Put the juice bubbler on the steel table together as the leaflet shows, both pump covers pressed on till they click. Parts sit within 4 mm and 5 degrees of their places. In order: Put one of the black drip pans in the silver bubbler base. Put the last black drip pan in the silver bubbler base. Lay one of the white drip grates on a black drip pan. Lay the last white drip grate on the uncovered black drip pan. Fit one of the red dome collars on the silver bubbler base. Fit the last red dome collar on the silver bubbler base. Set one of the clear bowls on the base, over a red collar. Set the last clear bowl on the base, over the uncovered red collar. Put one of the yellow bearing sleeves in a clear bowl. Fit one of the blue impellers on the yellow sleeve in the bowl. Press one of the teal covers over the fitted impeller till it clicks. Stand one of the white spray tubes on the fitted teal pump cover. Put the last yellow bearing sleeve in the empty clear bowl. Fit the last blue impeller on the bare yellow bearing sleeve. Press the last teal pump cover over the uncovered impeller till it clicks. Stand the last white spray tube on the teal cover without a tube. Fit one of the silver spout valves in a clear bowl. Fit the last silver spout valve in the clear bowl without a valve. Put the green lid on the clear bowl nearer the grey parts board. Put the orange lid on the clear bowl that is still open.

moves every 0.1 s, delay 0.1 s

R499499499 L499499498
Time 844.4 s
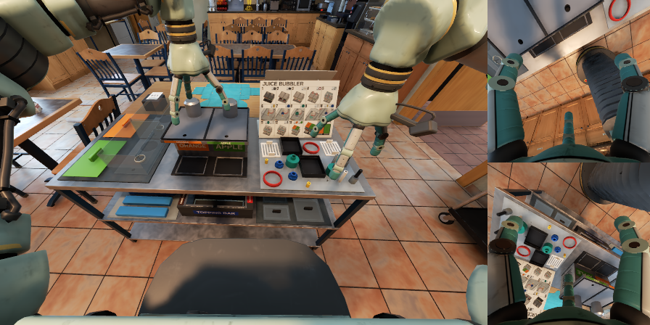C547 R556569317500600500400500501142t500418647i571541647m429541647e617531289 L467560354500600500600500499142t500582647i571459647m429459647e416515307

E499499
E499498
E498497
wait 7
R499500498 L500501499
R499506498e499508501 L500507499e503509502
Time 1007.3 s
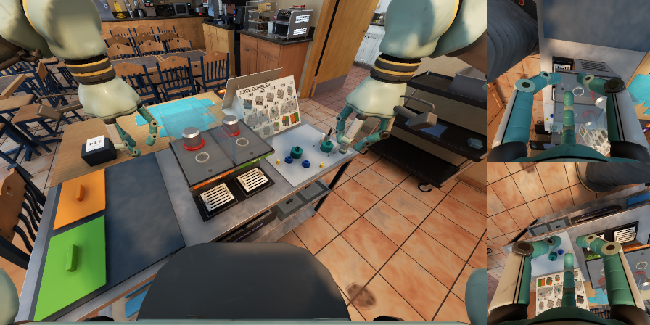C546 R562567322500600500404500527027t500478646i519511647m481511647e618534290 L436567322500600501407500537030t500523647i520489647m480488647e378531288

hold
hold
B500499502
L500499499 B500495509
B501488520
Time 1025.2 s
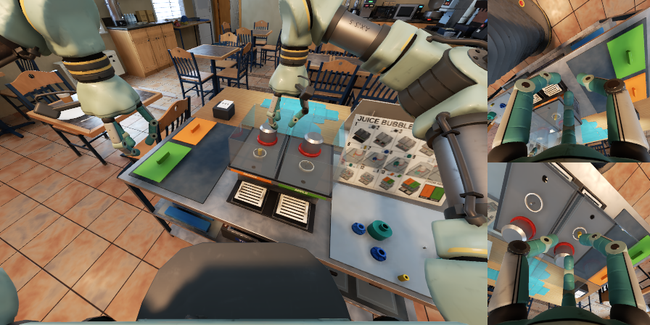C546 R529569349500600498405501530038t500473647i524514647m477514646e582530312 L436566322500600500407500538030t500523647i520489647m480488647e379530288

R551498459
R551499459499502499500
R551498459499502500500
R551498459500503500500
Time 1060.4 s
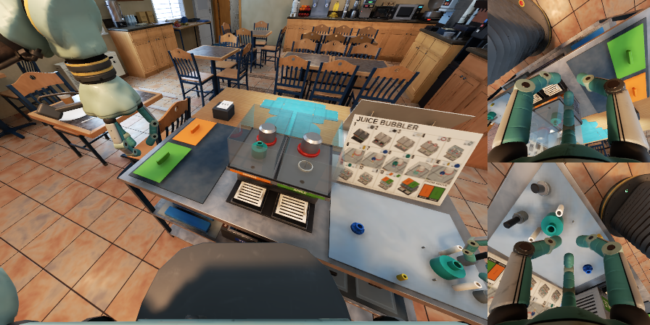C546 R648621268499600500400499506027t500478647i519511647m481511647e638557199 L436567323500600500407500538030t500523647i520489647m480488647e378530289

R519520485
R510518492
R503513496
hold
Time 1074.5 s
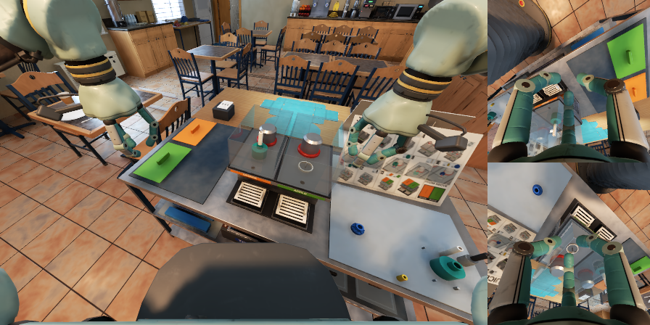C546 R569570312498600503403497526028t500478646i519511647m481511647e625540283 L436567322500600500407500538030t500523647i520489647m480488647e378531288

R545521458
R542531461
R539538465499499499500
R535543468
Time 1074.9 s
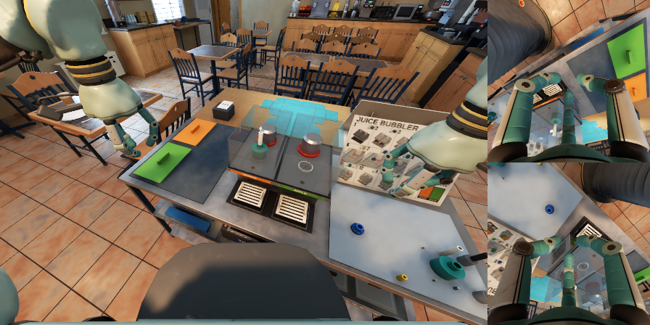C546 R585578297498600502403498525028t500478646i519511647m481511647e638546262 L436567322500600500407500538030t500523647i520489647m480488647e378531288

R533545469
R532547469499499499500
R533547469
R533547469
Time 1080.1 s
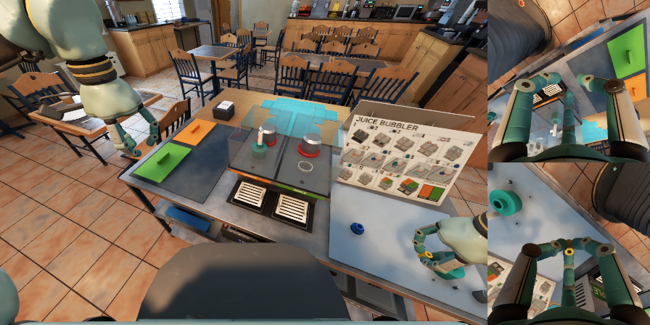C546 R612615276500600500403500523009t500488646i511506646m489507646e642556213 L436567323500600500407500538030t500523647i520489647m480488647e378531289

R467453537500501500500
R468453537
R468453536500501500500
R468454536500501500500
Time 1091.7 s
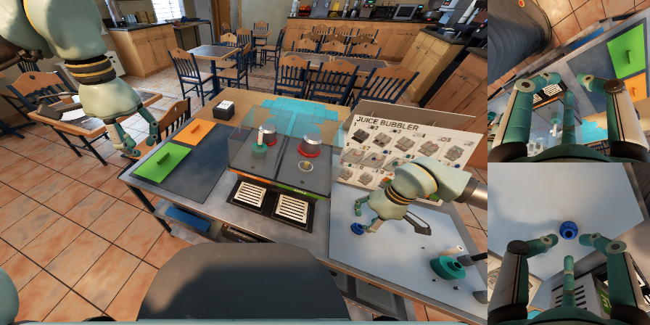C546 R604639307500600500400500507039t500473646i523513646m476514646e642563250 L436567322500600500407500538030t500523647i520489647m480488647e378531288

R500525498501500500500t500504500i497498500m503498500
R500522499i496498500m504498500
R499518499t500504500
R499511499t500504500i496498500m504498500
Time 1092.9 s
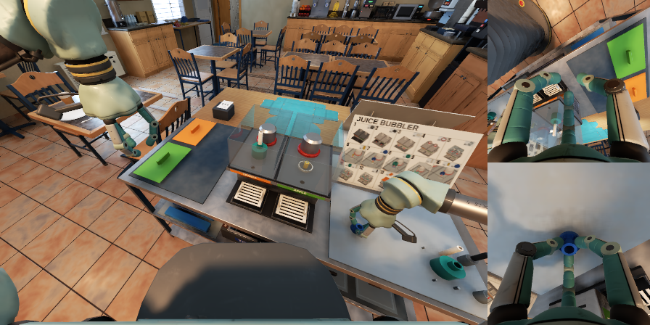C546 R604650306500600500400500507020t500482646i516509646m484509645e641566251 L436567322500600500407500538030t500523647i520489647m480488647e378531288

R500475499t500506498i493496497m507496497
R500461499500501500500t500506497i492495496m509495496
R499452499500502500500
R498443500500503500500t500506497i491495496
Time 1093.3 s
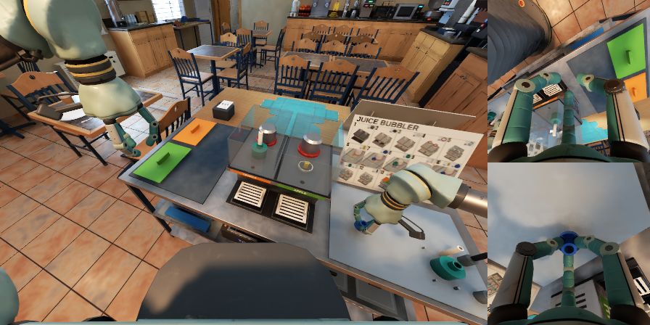C546 R604642306500600501400500508020t500482646i516509646m484508646e641564250 L436567322500600500407500538030t500523647i520489647m480488647e378531288

R496437502500503500500t500508497i490494495m510495495
R493434505500503500500t500509496i489494494m511494494e499484507 Le501500501
R488434508499503500500
R485435510499503500500i489493494
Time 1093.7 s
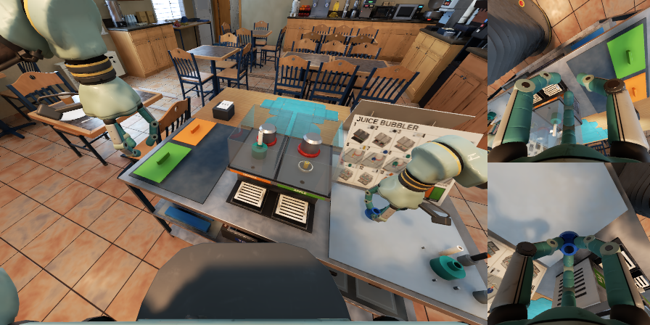C546 R602620308500600501401500511019t500483646i516509645m485508645e642560248 L436567322500600500407500538030t500523647i520489647m480488647e378531288

R483435511499504500500
R482436512500504500500
R481436513500504500500
R480437514500503500500
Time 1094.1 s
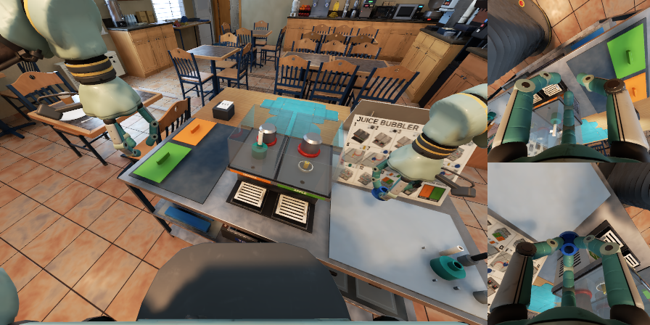C546 R597597312500600500401500516019t500483646i516509645m485508645e640554256 L436567322500600500407500538030t500523647i520489647m480488647e378530288

R477439517500503500500
R470446522500504500500
R462455527500504500500
R455469532500504500500
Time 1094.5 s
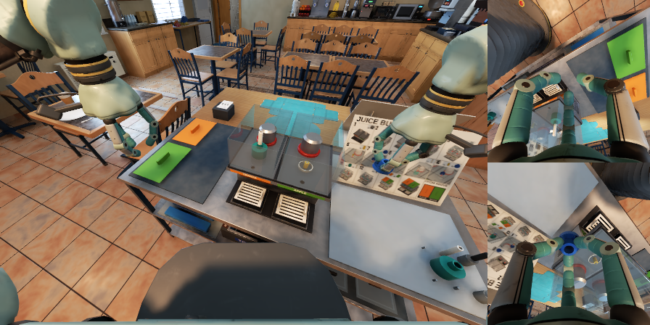C546 R588576319500600500402500520019t500483646i516509645m485508645e634544269 L436567322500600500407500538030t500523647i520489647m480488647e378530288

R450481536500504500500m511493494
R447491539500504500500
R447497539500503500500
R449506538501503500500
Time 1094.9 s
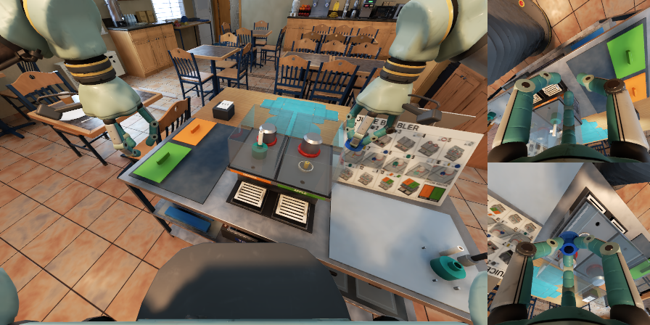C546 R571570332500600500403500525019t500483646i516509645m484508645e622537286 L436567322500600500407500538030t500523647i520489647m480488647e378530288

R453517534501503500500
R466534524
R481546513
R494550504
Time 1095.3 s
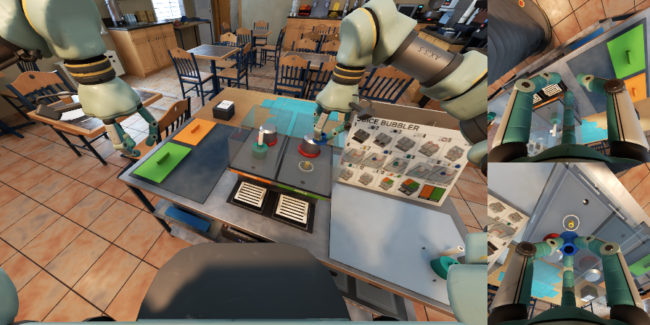C546 R556578344501600500404501528019t500483646i516509645m484508645e608539301 L436567322500600500407500538030t500523647i520489647m480488647e379530288

R499545500
R501535498
R500526498
R500514498
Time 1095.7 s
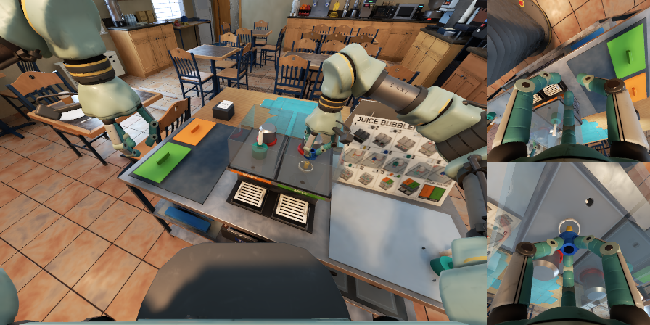C546 R554593344500600500404500528019t500483646i516509645m484508645e608551302 L436567322500600500407500538030t500523647i520489647m480488647e378530288

R500506499
hold
hold
hold
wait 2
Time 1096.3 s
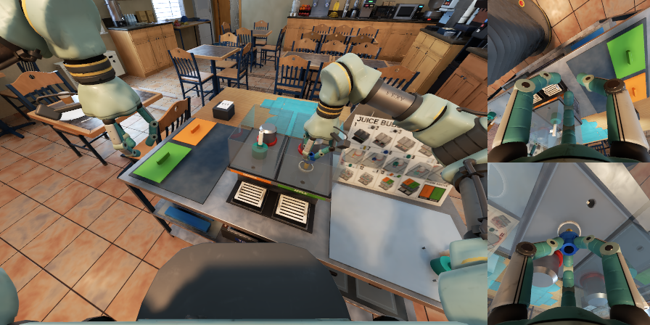C546 R555596344500600500404500528019t500483646i516509645m484508645e609554302 L436567322500600500407500538030t500523647i520489647m480488647e378530288

hold
R501499498
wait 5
Ri490493495m511492493
hold
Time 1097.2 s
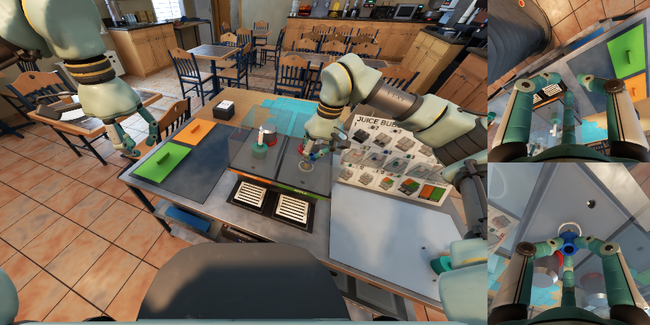C546 R555596344500600500404500528019t500483646i516509645m484508645e609554302 L436567322500600500407500538030t500523647i520489647m480488647e378530288

hold
R500500499
R500502499
R499504499
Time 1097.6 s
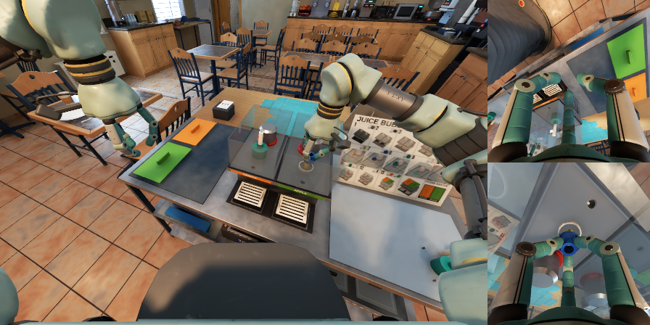C546 R555597344500600500404500528019t500482646i516508645m485507645e609554302 L436567322500600500407500538030t500523647i520489647m480488647e378530288

R499505499
R499506499
R499506499
R499506498
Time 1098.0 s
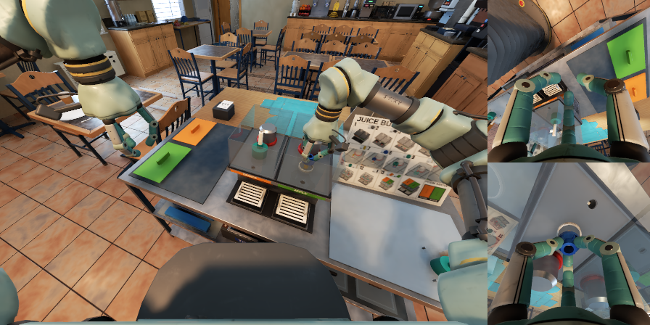C546 R554599344500600500404500528019t500482646i516508645m485507645e609555302 L436567322500600500407500538030t500523647i520489647m480488647e378530288

R500505498
R500505498
R501506499
R500506499
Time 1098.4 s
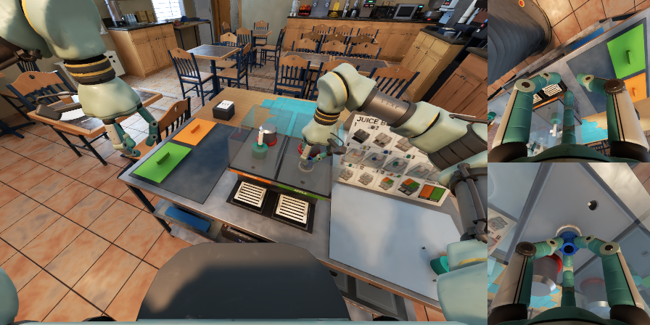C546 R554601344500600500404500528019t500482646i516508645m485507645e609557302 L436567322500600500407500538030t500523647i520489647m480488647e378530288

R500506499
R500505499
R500505499
R501506499
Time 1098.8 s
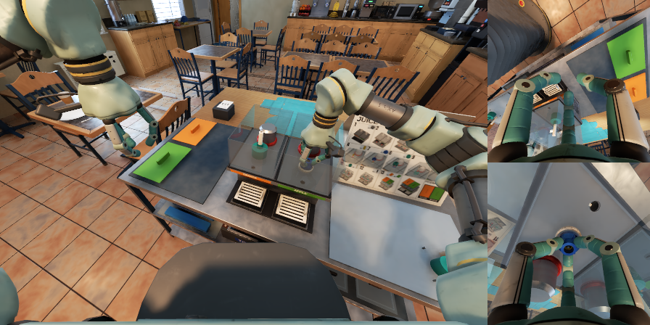C546 R554604344500600500404500528019t500482646i516508645m485507645e609559302 L436567322500600500407500538030t500523647i520489647m480488647e378530288

R501506499
R501505499
R500503499
hold
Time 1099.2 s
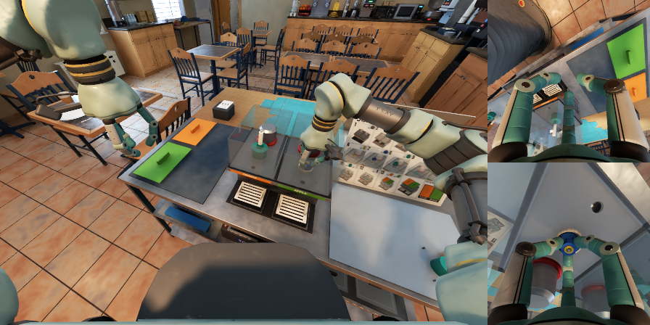C546 R554606344500600500404500528019t500482646i516508645m484507645e609560302 L436567322500600500407500538030t500523647i520489647m480488647e378530288

hold
R500499499t500506497i493495496m508495496
Rt500502499i498498499m502499499
Rt500499500i501500500m499500500
Rt500498500i502501500m498501500
Rt500497500i503502500m497502500
Rt500496500i503502500m497502500
R500498499i503502500
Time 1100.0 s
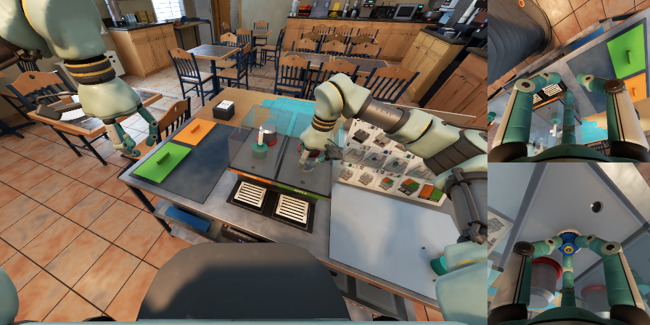C546 R554606344500600500404500528024t500480646i518509645m482509645e609560302 L436567322500600500407500538030t500523647i520489647m480488647e378530288

Ri503502500
hold
R500497499t500499500i501501500m499501500
R500488499t500498501i501501501m499502501
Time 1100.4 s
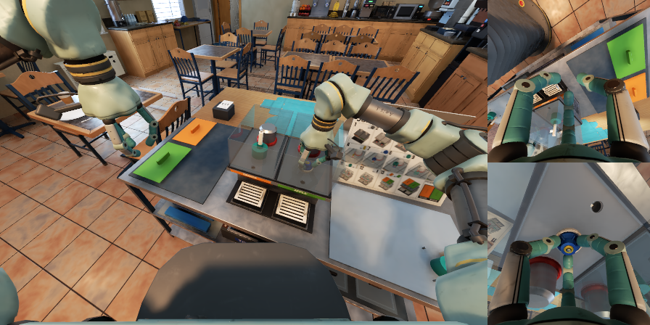C546 R554606344500600500404500528030t500477646i521511645m480510645e609560302 L436567322500600500407500538030t500523647i520489647m480488647e378530288

R500477499m498502501
R500463499i501501501
R500454498
R500444498m499501500
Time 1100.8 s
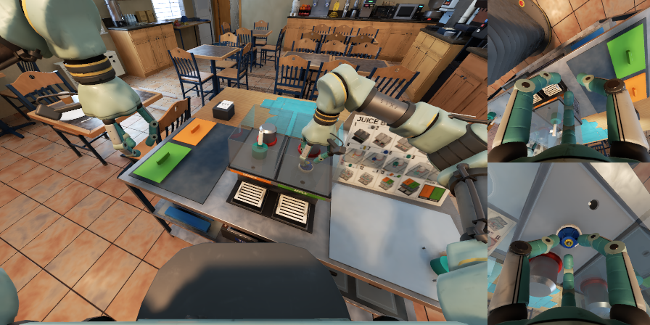C546 R554600344500600500404500528034t500475647i522512646m478512646e609556302 L436567322500600500407500538030t500523647i520489647m480488647e378530288

R501439497t500499500i501501500
R508438493m499501500
R517444487
R532461477
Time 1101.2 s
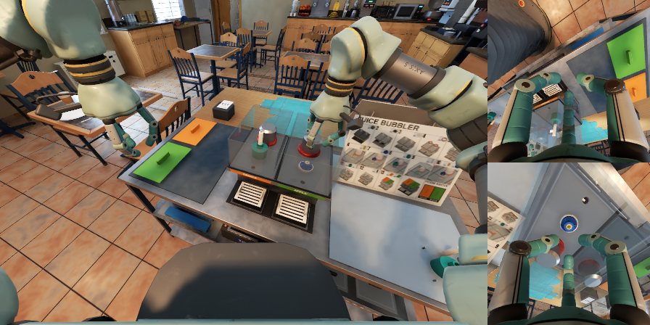C546 R555579344500600501404500528036t500474647i523513646m477513646e607542301 L436567322500600500407500538030t500523647i520489647m480488647e378530288

R545479468
R554493462
R556498461500499500500
R554504462
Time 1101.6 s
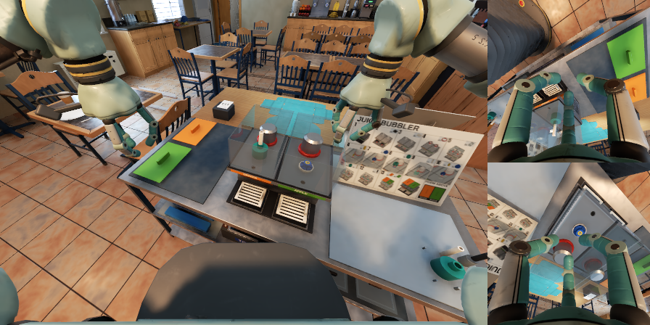C546 R569569334500600501404500528037t500474647i523513646m477513646e618536290 L436567322500600500407500538030t500523647i520489647m480488647e379530288

R552511463499498499500
R549522465
R546530467
R542539470500499500500
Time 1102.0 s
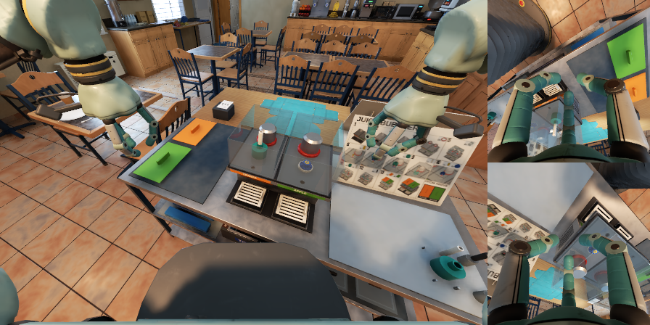C546 R587573321500600501403500526037t500474647i523513646m477513646e631540273 L436567322500600500407500538030t500523647i520489647m480488647e378530288

R538544472
R536547474
R535547474
R537545473500499500500
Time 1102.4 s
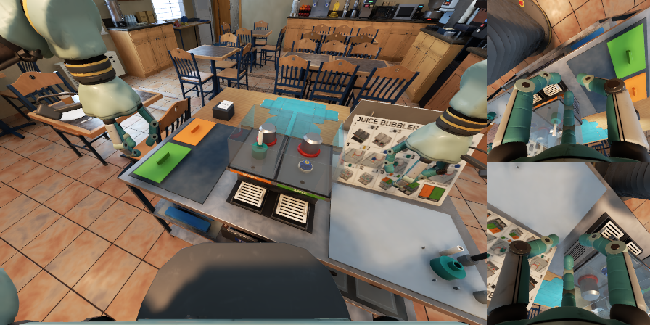C546 R602588311500600501403500525037t500474647i523513646m477513646e640550256 L436567322500600500407500538030t500523647i520489647m480488647e378530288

R538543472
R541539470
R544535468500499499500
R547529467
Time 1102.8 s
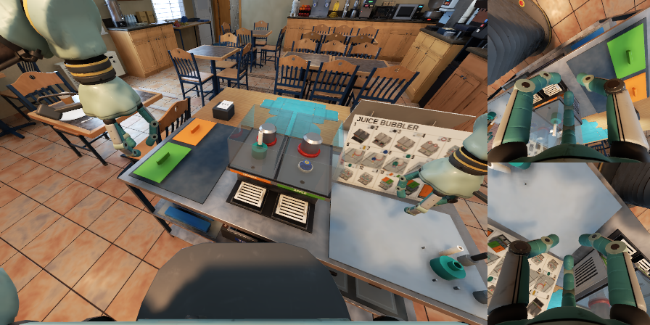C546 R615605302500600500403500524037t500474647i523513646m477513646e644556238 L436567322500600500407500538030t500523647i520489647m480488647e378531288

R549525465
R550522465500499500500
R550520464e495504460 Le501499501
R549519465
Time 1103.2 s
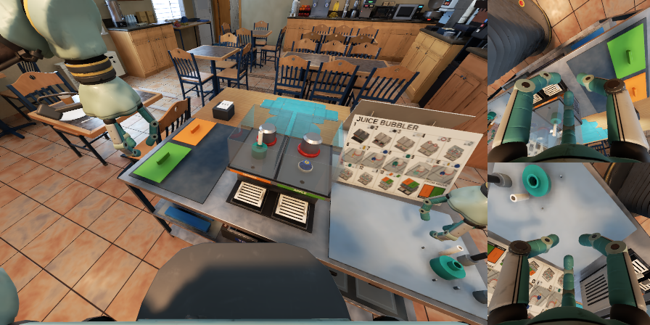C546 R633615290500600500403500523037t500474647i523513646m477513646e643557220 L436567323500600500407500538030t500523647i520489647m480488647e378531288

R546519467500499499500
R539521471
R530522477
R519522485
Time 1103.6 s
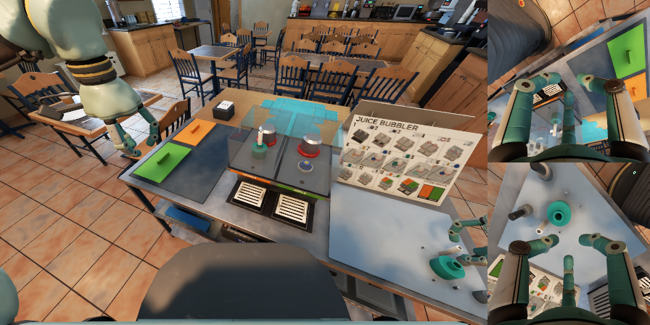C546 R650623278500600500402500522037t500474647i523513646m477513646e641558209 L436567323500600500407500538030t500523647i520489647m480488647e378530289

R511520491
R504513496
hold
hold
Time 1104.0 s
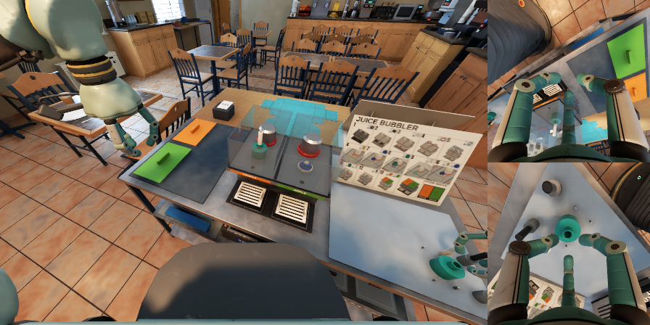C546 R655631274500600500402500522037t500474647i523513646m477513646e641559206 L436567323500600500407500538030t500523647i520489647m480488647e378531288

hold
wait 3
R498498500
hold
hold
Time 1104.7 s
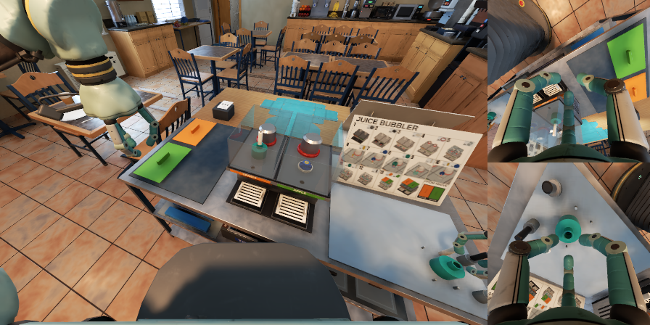C546 R655631274500600500402500522037t500474647i523513646m477513646e641559207 L436567323500600500407500538030t500523647i520489647m480488647e378531288

hold
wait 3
R500507498e500505502
R500516498
R500523499
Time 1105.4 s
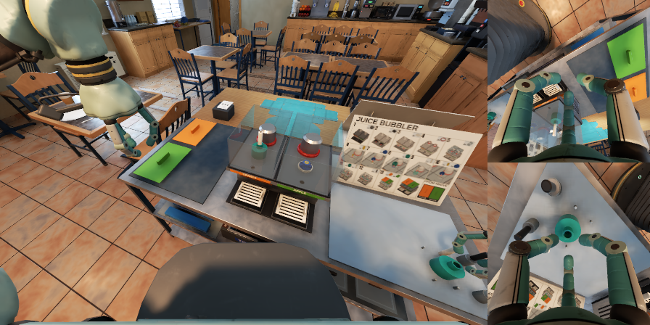C546 R655631275501600500402501522037t500474647i523513646m477513646e641559207 L436567323500600500407500538030t500523647i520489647m480488647e378531288

R500524499501499501500t500505500i497498500m503499500
R500522499i496498500m504498500
R500518499t500505500i496498500
R499511499t500505500i496498500m504498500
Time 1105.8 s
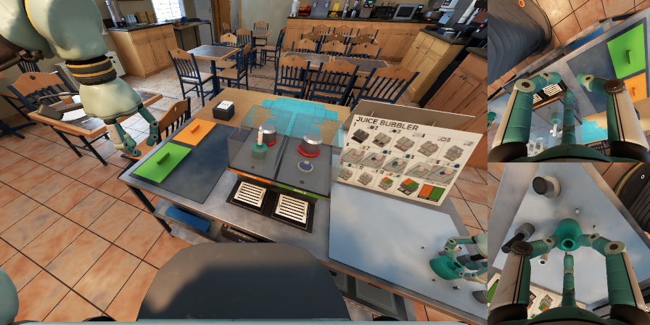C546 R655640274500600500402499521031t500477647i521512646m479512646e641561208 L436567323500600500407500538030t500523647i520489647m480488647e378530288

Rt500505500i496498500m504498500
Rt500505500i496498500m504498500
Rt500500499i496497500m504498500
Rt500500499i496497500m500499500
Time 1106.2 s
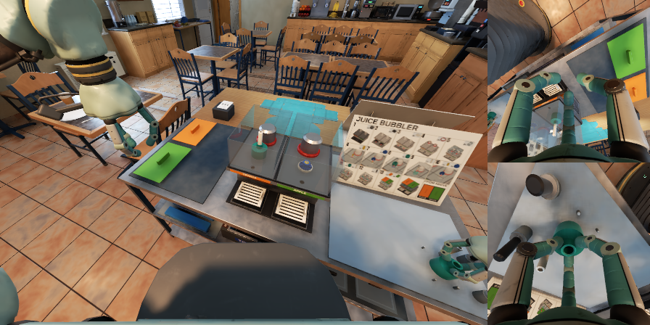C546 R656643275500600501402500521022t500482647i517510647m483510647e641561209 L436567323500600500407500538030t500523647i520489647m480488647e378530288

Rt500503499i499499499m501499499
Rt500508498i495497497m506497497
R499497499t500511496i491496495m511495495
R499488499i490495495m511494495
R499476500i491494495m510494495
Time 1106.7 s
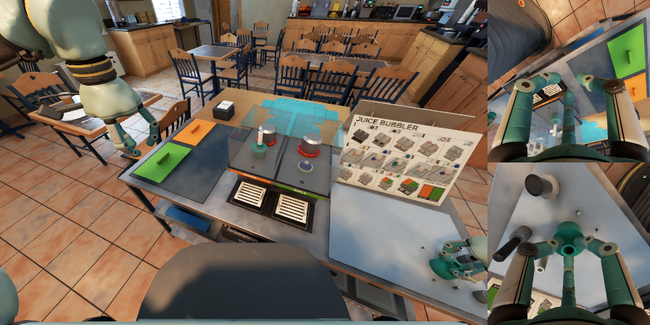C546 R655643274500600501402499521019t500483647i515509646m484510646e641561209 L436567323500600500407500538030t500523647i520489647m480488647e378530288

R499462500t500508497e499496495
R498453500500501500500e499496495
R493446503
R486444508t500509496i490494495m510493495
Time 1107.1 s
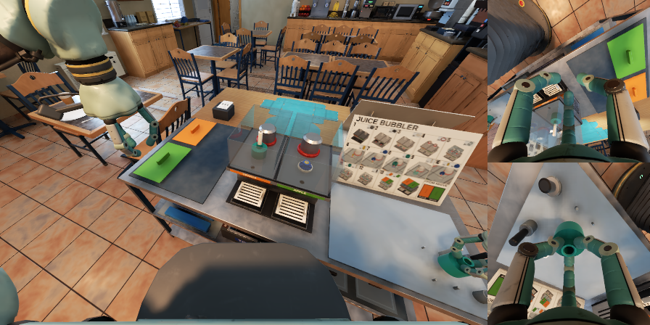C546 R655633275500600501402499521018t500483647i515509646m485510646e641560206 L436567323500600500407500538030t500523647i520489647m480488647e378530288

R472452518499501500500t500510495i488494494m511492494
R460464527t500511495i487493493m513491493
R450477533
R447484535500501500500
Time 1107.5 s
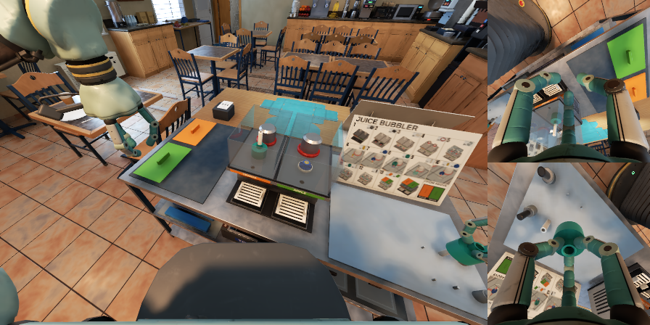C546 R647616280500600500403500523018t500484647i515509646m485509646e642557210 L436567323500600501407500538030t500523647i520489647m480488647e378531289

R446487536t500507497i491495496m508494496
R446486535
R448480534
R450474533500501500500
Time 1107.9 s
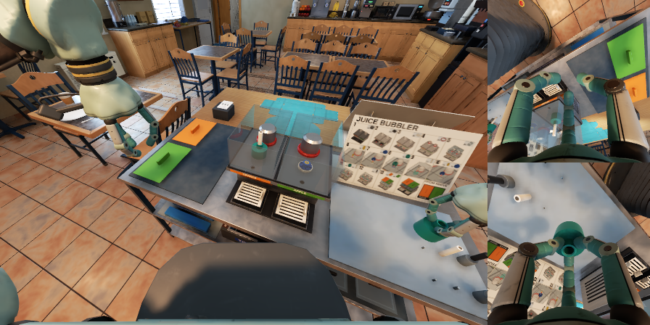C546 R629611293500600500403500524018t500484647i515509646m485509646e644556224 L436567323500600500407500538030t500523647i520489647m480488647e378530288

R454465531
R458458528
R463451523500501501500e491486549
R466446521e489480546
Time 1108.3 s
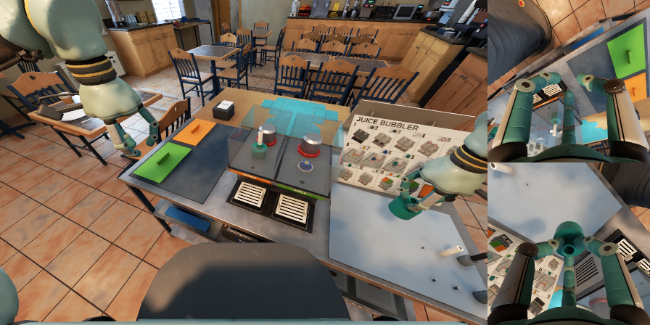C546 R612600305500600500403500525018t500484647i515509646m485509646e643555243 L436567323500600500407500538030t500523647i520489647m480488647e378530288

R468444520
R469445520500501500500
R466447522
R463451524e476465543
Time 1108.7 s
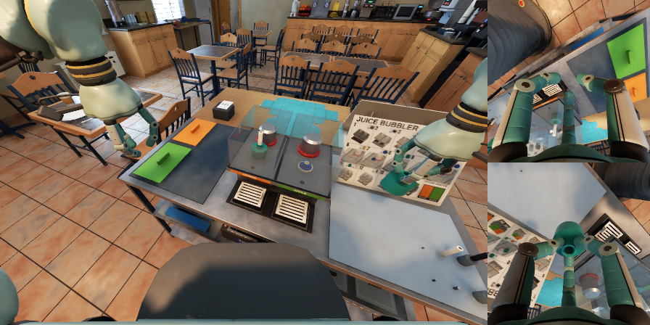C546 R601581313500600500403500526018t500484647i515509646m485509646e639547259 L436567322500600500407500538030t500523647i520489647m480488647e378531288

R457460527500501500500e471465545
R453469530e467466544
R449480533e464476547
R447489535501501500500e461484548
